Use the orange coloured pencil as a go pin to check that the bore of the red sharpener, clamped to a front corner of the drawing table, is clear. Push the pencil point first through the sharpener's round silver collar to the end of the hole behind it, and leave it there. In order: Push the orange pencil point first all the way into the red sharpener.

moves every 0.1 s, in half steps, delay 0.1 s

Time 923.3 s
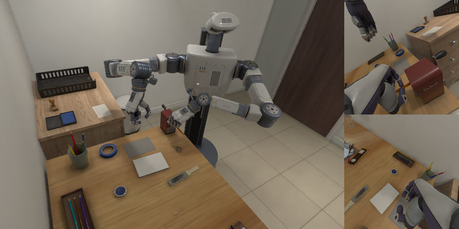C537 R479642423543590498432531433013t517527606i518567608m506543574r490540566l478540559e428619504 L514675460480597509586513549000t517464606i519448608m507455563r490458556l478458551e626639448

L493500512
L491500518
L489500520
L500500500
hold
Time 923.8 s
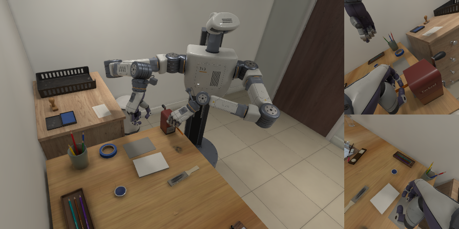C537 R479642423543590498432531433013t517527606i518567608m506543574r490540566l478540559e428619504 L513675460480598509586513549000t516464606i519448608m507455563r490457556l478458551e625640448

hold
L500500500
hold
hold
Lt503490494i502509494
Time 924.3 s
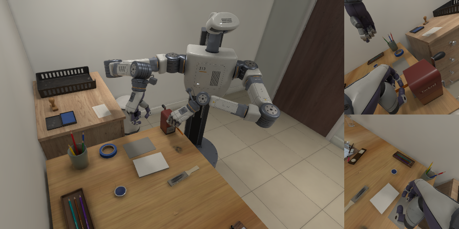C537 R479642423543590498432531433013t517527606i518567608m506543574r490540566l478540559e428619504 L513675460479597509586514548000t516464606i519448608m507455563r490457556l478458551e626640448

Lt500498499i500502499
Lt500502500i500498500
Lt500504500i500496500
Lt500507500i499490500m500500502r500501501l500501501
Lt501506500i499491500m500501506r500500503l500500503
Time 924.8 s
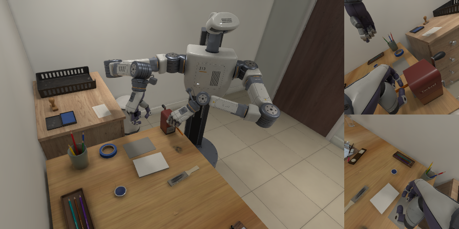C537 R479642423543590498432531433013t517527606i518567608m506543574r490540566l478540559e428619504 L513675460480597509586514548000t516466606i519446608m507455563r490457556l478458551e626640448

Lt501500501m500502507r500501504l500501504
L502500501m500501507r500501503l501502506
L502498501t499508500i498489500m500500505r500503504
L503490500r500502504l500501502
L507478495m500499502r500502503l500500502
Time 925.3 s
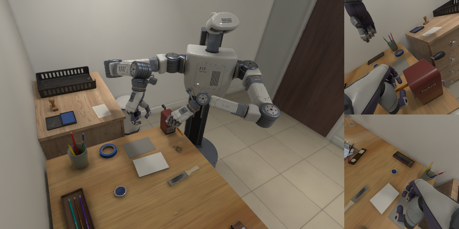C537 R479642423543590498432531433013t517527606i518567608m506543574r490540566l478540559e428619504 L514675460480597509586513548009t517471607i518435608m507457572r490459561l478460557e626640448

L512460489t500503500r500500502
L515446484r500500502
L520434478
L522438476r500500502l501501501
L518454481
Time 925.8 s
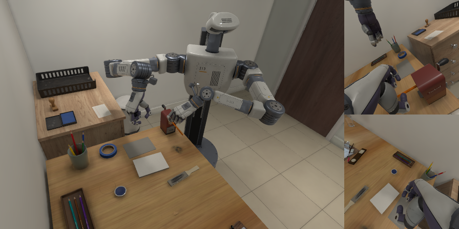C537 R479642423543590498432531433013t517527606i518567608m506543574r490540566l478540559e428619504 L517664457479597509586514548022t516479606i516427608m507456574r490460565l478460559e629633447

L510474488
L502488494
L501496498
L500500500
hold
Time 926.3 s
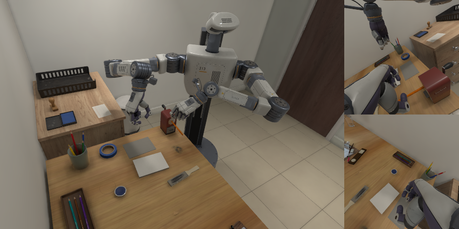C537 R479642423543590498432531433013t517527606i518567608m506543574r490540566l478540559e428619504 L519658454480597509586513548022t516479606i516427608m507456574r490460566l479461560e631629447

hold
hold
hold
hold
hold
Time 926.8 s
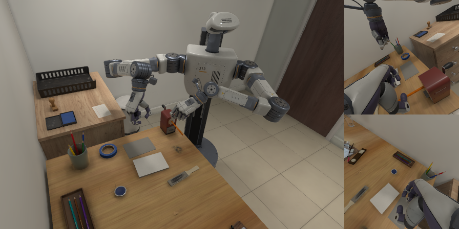C537 R479642423543590498432531433013t517527606i518567608m506543574r490540566l478540559e428619504 L519658454480597509586513548022t516479606i516427608m507456574r490460566l479461560e631629447

hold
hold
hold
hold
hold
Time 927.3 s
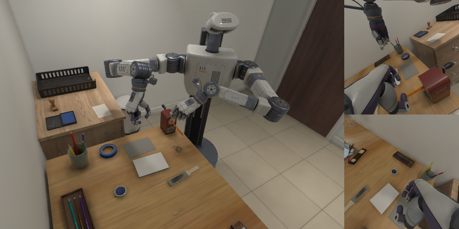C537 R479642423543590498432531433013t518527606i518567608m506543574r490540566l478540559e428619504 L519658454480597509586513548022t516479606i516427608m507456574r490460566l479461560e631629447

done
